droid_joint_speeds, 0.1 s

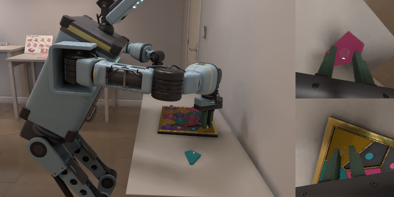R joints 115 28 -93 87 -92 86 122, 556 -132 34, -1 0 -100, -89 -47 0, 17. L joints 111 94 -93 126 -96 81 -118, 347 449 22, 0 0 -100, -50 87 0, 31. Torso joints 391. Base. Camera 334 -1221 472, -2 96 -29, 100 3 2

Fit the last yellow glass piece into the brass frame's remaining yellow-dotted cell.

[0.00, 0.00, 0.00, 0.01, 0.00, 0.00, 0.01, 0.72, 0.00, 0.01, 0.00, 0.00, 0.00, 0.00, 0.00, 1.00, 0.000, 0.000, 0.000, 0.00]
